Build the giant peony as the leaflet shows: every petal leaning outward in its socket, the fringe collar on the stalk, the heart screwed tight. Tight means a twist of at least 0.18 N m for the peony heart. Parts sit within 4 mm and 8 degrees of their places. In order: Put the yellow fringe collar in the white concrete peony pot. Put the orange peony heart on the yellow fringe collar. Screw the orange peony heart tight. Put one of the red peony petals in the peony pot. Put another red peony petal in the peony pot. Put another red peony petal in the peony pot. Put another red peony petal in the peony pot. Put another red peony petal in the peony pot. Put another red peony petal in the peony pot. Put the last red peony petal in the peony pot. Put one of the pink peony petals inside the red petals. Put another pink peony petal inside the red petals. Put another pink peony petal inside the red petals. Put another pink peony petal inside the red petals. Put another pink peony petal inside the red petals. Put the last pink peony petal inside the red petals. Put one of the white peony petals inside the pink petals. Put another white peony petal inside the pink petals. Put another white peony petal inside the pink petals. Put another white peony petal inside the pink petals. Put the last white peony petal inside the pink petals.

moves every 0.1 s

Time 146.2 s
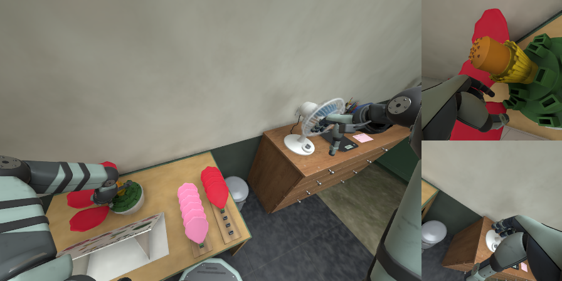C545 R584575326501600500504500600081t513490603i518589604m503590605r489590602e538508260 L377663313491598480590499457025t513486605i512432605m506464559r492466552e391559283

L504464499500502500500t500503500m500499503e493481484
L508470499500506500500r500500502e494484485
L521477500500509500500
L536483500500513500500e515483509
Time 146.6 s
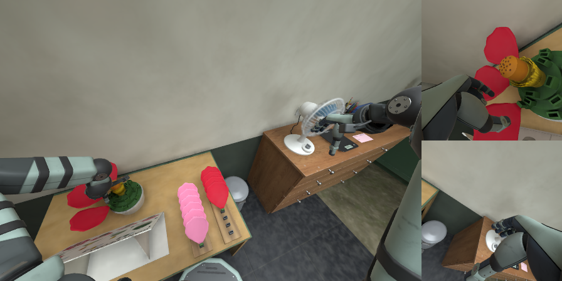C545 R584575327501600500504500600081t513490603i518589604m503590605r489590602e538508260 L382650313490598481587499450029t513489605i512432605m506463562r492466555e389551278

L547489500501521499500e521481513
L554492500501528499500e518485511
L560495499501532499500
L565497499501534498500
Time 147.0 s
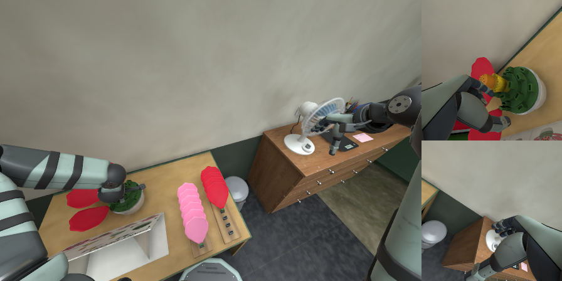C545 R584575327501600500504500600081t513490603i518589604m503590605r489590602e538508260 L404646313484598487560500420029t513489605i512432605m506463562r492466555e398544283

L567499499501534497500
L567500499500533497500
L568500499500534498500e522504518
L568500499500535498500e516508515
